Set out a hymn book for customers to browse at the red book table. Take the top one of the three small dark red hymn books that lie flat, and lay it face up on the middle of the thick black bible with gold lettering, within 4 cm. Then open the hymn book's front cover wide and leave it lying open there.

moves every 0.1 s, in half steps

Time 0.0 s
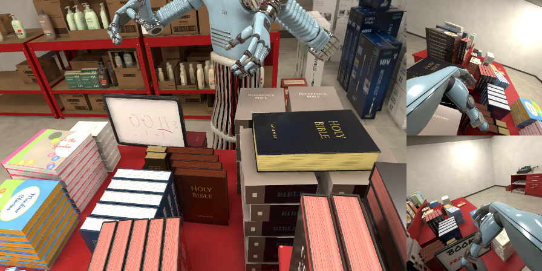C534 R427566526557563447427508432108t516523626i525655627m507655627r489656622l472656603e426584635 L517572451418557503491482598108t516477626i525345627m507345627r489344622l472344603e605589509

hold
R500494500e495480512 L500494500e490504499
R500480500e487444526 L500480500e476506497
R500464503e485420532 L500464503e469496496
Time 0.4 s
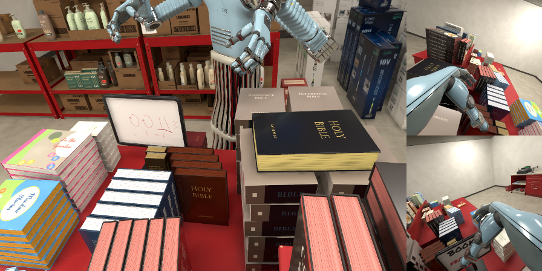C534 R427564526557563447427508432108t516523626i525655627m507655627r489656622l472656603e424578638 L517570451418557503491482598108t516477626i525345627m507345627r489344622l472344603e602590509

R500452503e486412528 L500452503e469484493
R500450503e488416522 L500450500e470478492
R500454500e492424517 L500456500e471480493
R500464500e496436516 L500466500e473486500
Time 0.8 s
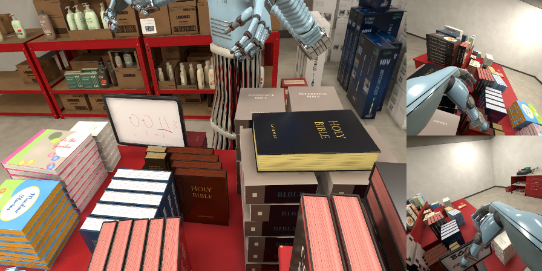C534 R427552526557563447427508432108t516523626i525655627m507655627r489656622l472656603e422559643 L517558451418557503491482598108t516477626i525345627m507345627r489344622l472344603e595586507

R499482501e499454516 L500480500e475496504
Re499478510 L499494501e483504504
Le493504499
hold
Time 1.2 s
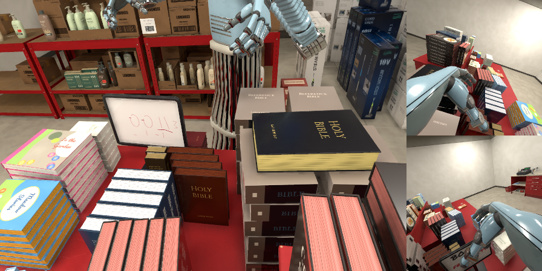C534 R427551526557563447427508432108t516523626i525655627m507655627r489656622l472656603e422553645 L517557451418557503491482598108t516477626i525345627m507345627r489344622l472344603e591586508

hold
hold
Lt500501500i500499500
Lt500504499i500495497m500497498r500498499
Lt500508497i500490494m500492495r500494497l500497497
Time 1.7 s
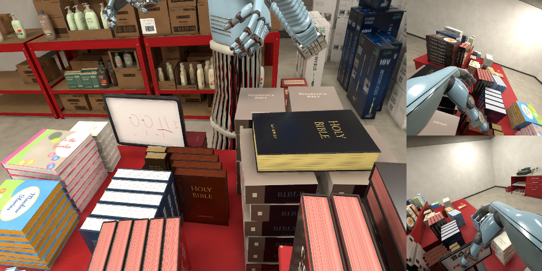C534 R427551526557563447427508432108t516523626i525655627m507655627r489656622l472656603e421553645 L517557451418557503491482598108t516480626i525342626m507343626r489343622l472344603e591586508

Lt500512494i500487492m500487493r500489494l500493493
Lt500510493i500490493m500488492r500488492l500491490
Lr500491493l500492491
Lr500495496l500494494
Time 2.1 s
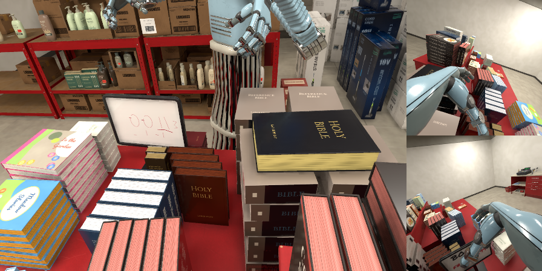C534 R427551526557563447427508432108t516523626i525655627m507655627r489656622l472656603e421553645 L517557451418557503491482598108t516490619i525330618m507330618r488330614l473337596e591586508

Ll499495495
hold
L495506506501504499500
L487514515504510496500l500499499
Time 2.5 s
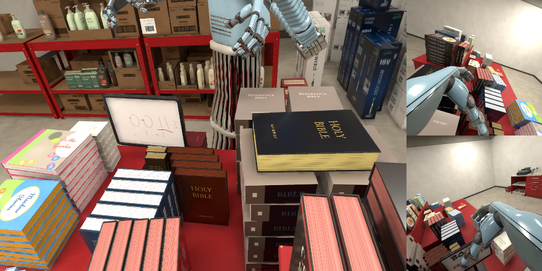C534 R427551526557563447427508432108t516523626i525655627m507655627r489656622l472656603e421553645 L516558452419558505493482598108t516490619i525330618m507330617r488329613l472334593e592586508

L477524525508514494500
L470532533510518492500
L461540540512524490500
L455546546514528488500
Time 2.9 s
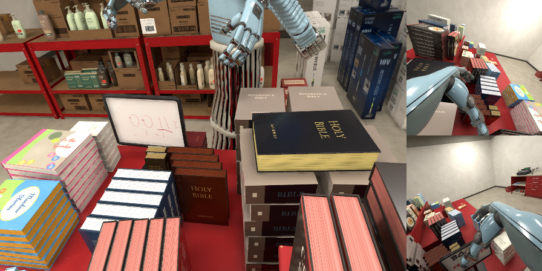C534 R427551526557563447427508432108t516523626i525655627m507655627r489656622l472656603e421553645 L509566461425562522507474596108t516490619i525330618m507330617r488329613l472333591e591586508

L453550552514530488500
L452552556515530487500
L449552559513528485500
L449554562513528485500
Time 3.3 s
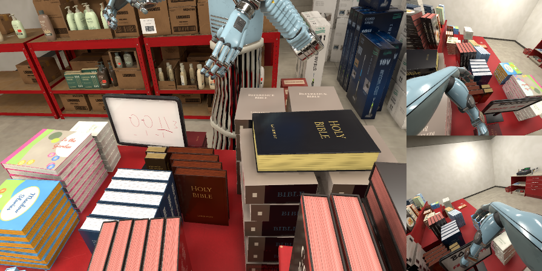C534 R427551526557563447427508432108t516523626i525655627m507655627r489656622l472656603e421553645 L498579475440566545524462589108t516490619i525330618m507330617r488329613l472333591e588586506

L449554565512528487500
L449554565512526487500
L451554566511524488500
L452554567508522488500
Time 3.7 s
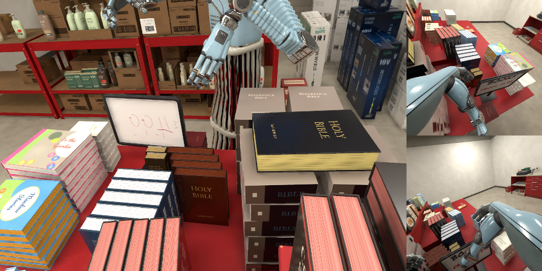C534 R427551526557563447427508432108t516523626i525655627m507655627r489656622l472656603e421553645 L489590489455567559536452580108t516490619i525330618m507330617r488329613l472333591e582588504

L455556567505520488500
L456562566502516491500
L457568559496512496500
L463576553490508499500
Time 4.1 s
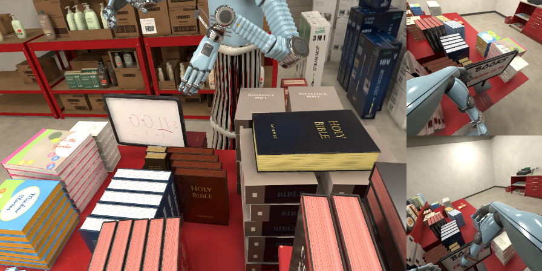C534 R427551526557563447427508432108t516523626i525655627m507655627r489656622l472656603e421553645 L479606505468570565543450575108t516490619i525330618m507330617r488329613l472333591e576593506

L469584542482502502500
L475588534475496507500
L479590529471492508500
L481588526469486507500
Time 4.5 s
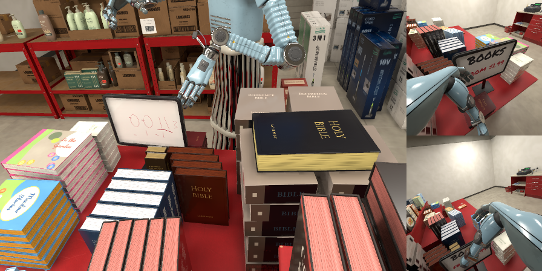C534 R427551526557563447427508432108t516523626i525655627m507655627r489656622l472656603e421553645 L473626512464579549542467584108t516490619i525330618m507330617r488329613l472333591e578601519

L484580523471482506500
L490572520472478501500
L494570513473476497500
L495576509474478493500
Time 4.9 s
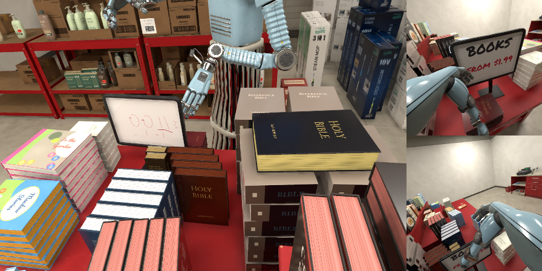C534 R427551526557563447427508432108t516523626i525655627m507655627r489656622l472656603e421553645 L470643514459587525528486595108t516490619i525330618m507330617r488329613l472333591e576610537

L494582503473482489500e470518551
L494584497474486487500e465514536
L497576494477488487500e464512527
L497566494481490488500e466510520
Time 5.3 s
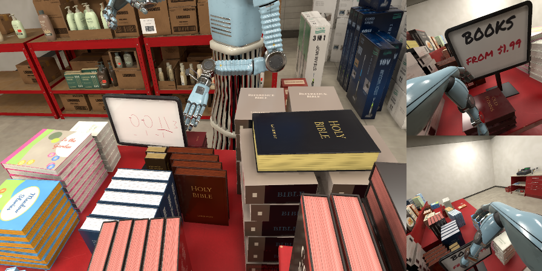C534 R427551526557563447427508432108t516523626i525655627m507655627r489656622l472656603e421553645 L469661513466594504517502598108t516490619i525330618m507330617r488329613l472333591e569613546

L498552496485494489500e469506513
L498538496488496492500
L500522497
L501508499499500499500
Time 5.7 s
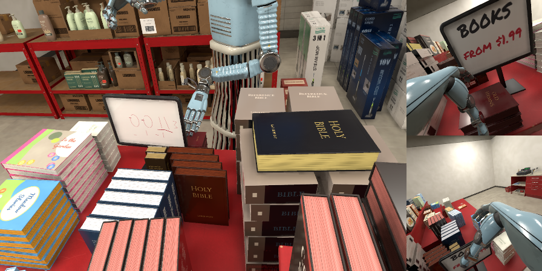C534 R427551526557563447427508432108t516523626i525655627m507655627r489656622l472656603e421553645 L469669512470595496515509598108t516490619i525330618m507330617r488329613l472333591e563614548

hold
hold
L499502499
L490514493
L484526488500502500500
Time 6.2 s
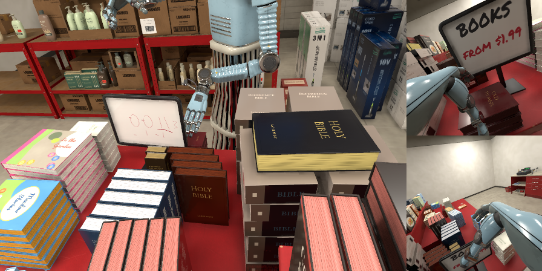C534 R427551526557563447427508432108t516523626i525655627m507655627r489656622l472656603e422553645 L468670511471595496515509598108t516490619i525330618m507330617r488329613l472333591e562614548

L484540488e476500481
L490550491e476498470
L497546492e479498478
L500538497e485498492
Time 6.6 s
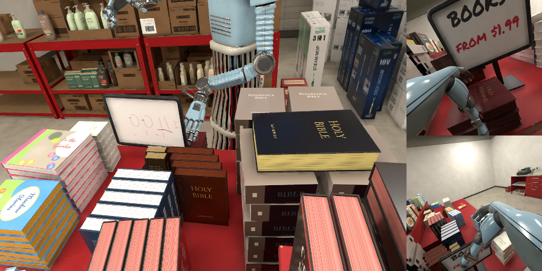C534 R427551526557563447427508432108t516523626i525655627m507655627r489656622l472656603e421553645 L466680509470595496516509598108t516490619i525330618m507330617r488329613l472333591e557614543

L501526501e490498499
L501516501e496500502
L500508500e499500501
hold
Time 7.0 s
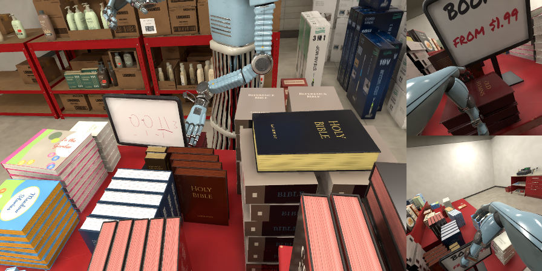C534 R427551526557563447427508432108t516523626i525655627m507655627r489656622l472656603e421553645 L466684509470595496516509598108t516490619i525330618m507330617r488329613l472333591e555614543

hold
Lt500494503i500506504m500506504r500506504l500505506
Lt500489507i500512508m500512508r500512508l500509511
Lt500488507m500511508r500512508l500510510
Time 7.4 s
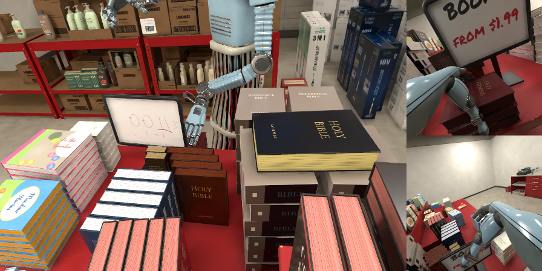C534 R427551526557563447427508432108t516523626i525655627m507655627r489656622l472656603e421553645 L466684509470595496516509598108t516483624i525338623m507338623r489337618l472339598e555614543

Lt500488504i500511506m500511506r500512506l501509509
Lt500493502i500499500m500499500r500501500l500502502
Lt500498501i500501501m500499499r500501501
Lt500494502i499505502m500501499r500502501
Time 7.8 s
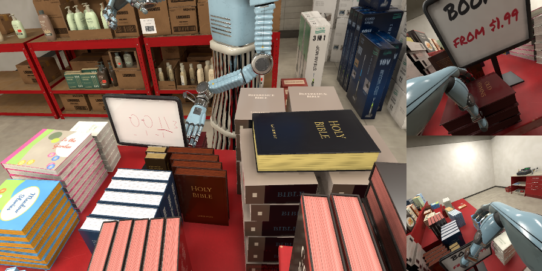C534 R427551526557563447427508432108t516523626i525655627m507655627r489656622l472656603e421553645 L466684509471596496516509598108t516475627i525341625m507340625r489341621l472343602e555614543

Lt500490502i499511503m500505500l500501501
Li499510503m500505501
Lt500488502i499517505m500513504r500503501l500502502
Lt500486500i499517505r500504502
Lt500485499i500518504m500512503r500505502
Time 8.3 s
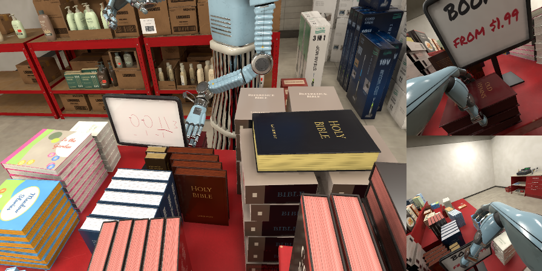C534 R427551526557563447427508432108t516523626i525655627m507655627r489656622l472656603e421553645 L466684509470595496516509598104t516467628i525347627m507346626r489345623l472345603e555614543

hold
Ll500501501
hold
L500498503
L502488504
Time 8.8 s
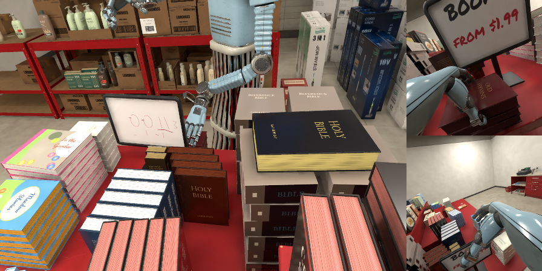C534 R427551526557563447427508432108t516523626i525655627m507655627r489656622l472656603e421553645 L466684509471595495516510598103t515467627i525349627m507348627r489347623l473345604e555614544

L500472506
L499448507
L499428510
L499410513499502501500
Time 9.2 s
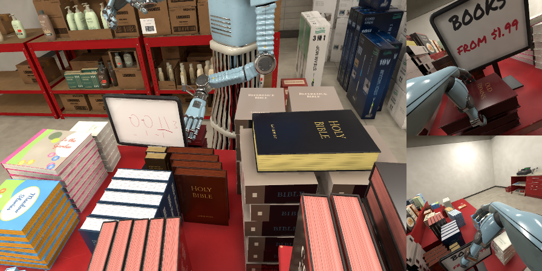C534 R427551526557563447427508432108t516523626i525655627m507655627r489656622l472656603e421553645 L466674511471596497516509598103t515468627i525349627m507348627r489347623l472345604e559614544

L498396514t502485501l500501501e520498496
L495392514497500503500e508498494
L494392513497500503500e500498497
L492390512497500503500e492500500
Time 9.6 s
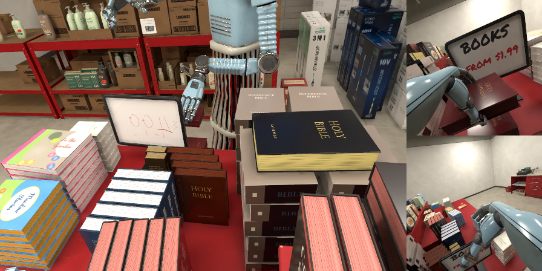C534 R427551526557563447427508432108t516523626i525655627m507655627r489656622l472656603e422553645 L465651514469595496517510598103t516468627i525349627m507349627r489347623l473346605e561614544

L493390510497502503500e483502498
L493392505496502502500e476502494
L496390496496500502500e468498490
L499392483497500503500t501484501i499513503m499507501r500501499l500501501e465496482
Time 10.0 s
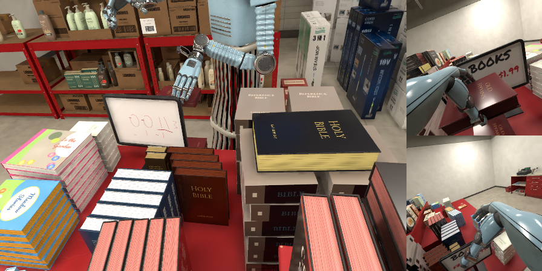C534 R427551526557563447427508432108t516523626i525655627m507655627r489656622l472656603e421553645 L464627515468595494517512598103t516468627i525349627m507349627r489347623l473346605e557614543

L503396470e465494473
L508402453e465494471
L513410439e469494477
L518424427m500507501r500503501l500501501e476494478
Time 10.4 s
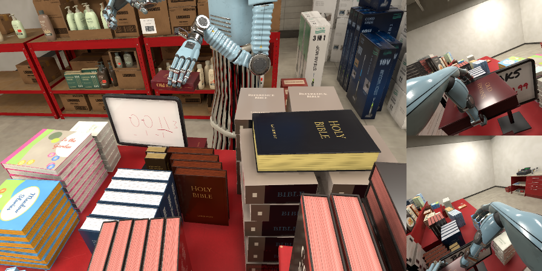C534 R427551526557563447427508432108t516523626i525655627m507655627r489656622l472656603e422553645 L466606505467594494518512598103t516468627i525349627m506349627r489347622l473347605e549612537

L522436417e484490464
L525446410e495484449
L530454405e504480445
L535460405e513480447
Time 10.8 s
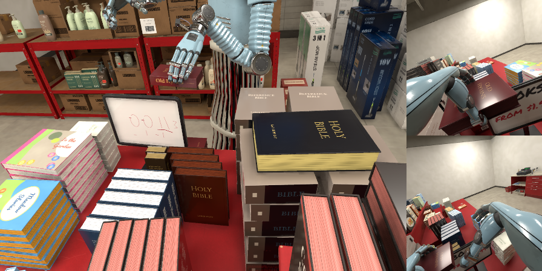C534 R427551526557563447427508432108t516523626i525655627m507655627r489656622l472656603e422553645 L471595485467594494518512598103t517468627i525349627m506349627r489348623l473347605e547609527

L542464409499496499500e519480452
L551468411e526480456
L558472412500496500500e535480462
L565476416500496500500e544480464
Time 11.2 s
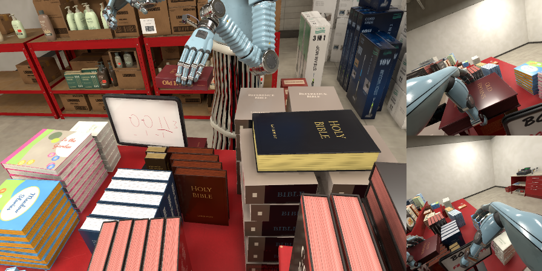C534 R427551526557563447427508432108t516523626i525655627m507655627r489656622l472656603e422553645 L481588464468595495517511598103t517468627i525349627m506349627r489348623l473347606e553604517

L570476420499494499500e555474461
L573480423499494499500e555476469
L576482426e550480481
L579484428500494500500e547482486
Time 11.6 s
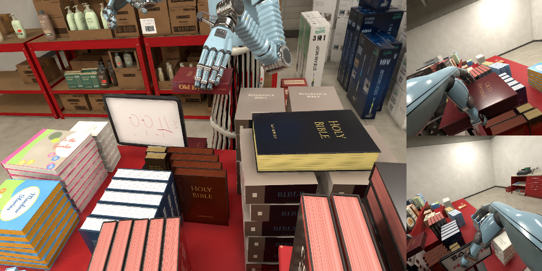C534 R427551526557563447427508432108t516523626i525655627m507655627r489656622l472656603e422553645 L497584447469595495515510598103t517468627i525349627m506349627r489348623l473347606e564599510

L582484431
L583486435499494499500m500506500r500502500
L585490437499494499500
L585492437500494500500
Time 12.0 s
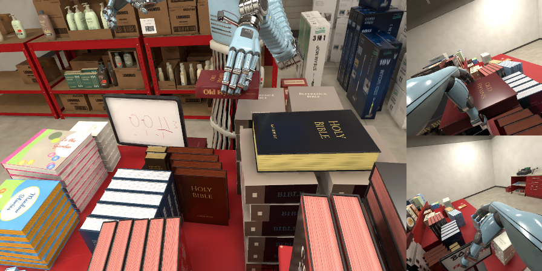C534 R427551526557563447427508432108t516523626i525655627m507655627r489656622l472656603e422553645 L515582431469595494512510599103t517468627i525349627m506349626r489348622l473347605e574595508

L586492438500494500500
L585494437499494499500
L585498437
L585500437500496497500
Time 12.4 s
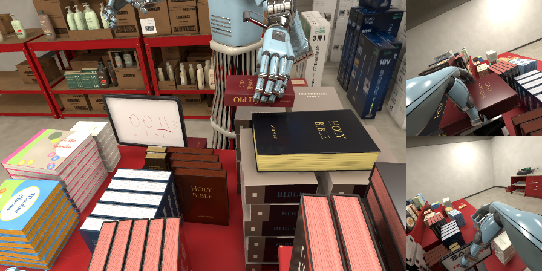C534 R427551526557563447427508432108t516523626i525655627m507655627r489656622l472656603e422553645 L534582416470595494509509599103t517468627i525349627m506349626r489348622l473347605e581590506

L583502435500494497500
L579508437
L574512440499496499500
L560516449499496499500
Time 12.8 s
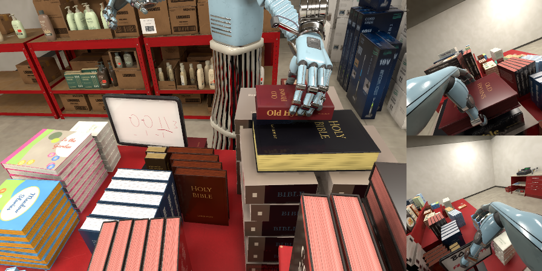C534 R427551526557563447427508432108t516523626i525655627m507655627r489656622l472656603e422553645 L552584401471595494507508599103t517468627i525349627m506349626r489348622l473347605e586584503

L545516460499496499500
L527514473
L516510485
L507506495
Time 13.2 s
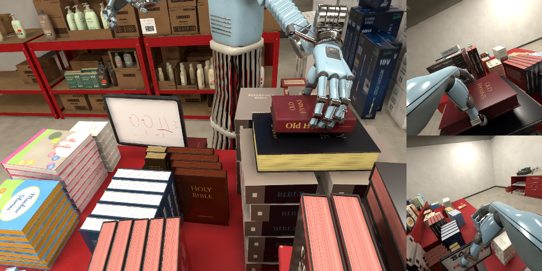C534 R427551526557563447427508432108t516523626i525655627m507655627r489656622l472656603e422553645 L559587395471595494506508600103t517468627i525349627m506349626r488348622l473347605e586581501

Lt500483501m501506501
hold
hold
L499496501
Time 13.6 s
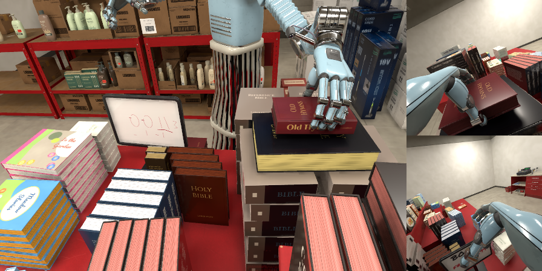C534 R427551526557563447427508432108t516523626i525655627m507655627r489656622l472656603e422553645 L559588394471596493505509599102t516468627i525349627m507348626r489348622l473347605e586582501

hold
L500498500
L500502500
L499506499
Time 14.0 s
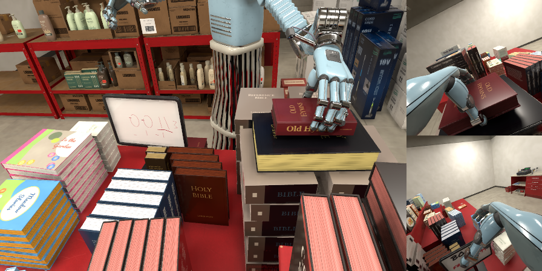C534 R427551526557563447427508432108t516523626i525655627m507655627r489656622l472656603e422553645 L559589394471596493505509600102t516468627i525349627m507348626r489348622l473347605e586582501

L499506499
L499506499
L499506499
L499506499
